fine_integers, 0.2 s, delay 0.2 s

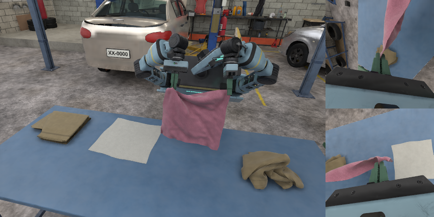R 567 -120 1198, 46 1 -89, 0 -100 -1, 3. L 562 137 1197, 46 9 -88, -89 1 -46, 2. Base. Camera 1420 2 1588, -84 -17 -51, -21 98 2
56675,-11951,119796,-30451,-37,-7490,256,56210,13721,119658,-19302,19057,-3733,215,0,0,0

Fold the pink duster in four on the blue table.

54043,-11546,119467,-30597,-159,-7091,0,53632,14359,119370,-19419,19251,-3548,530,0,-5,0
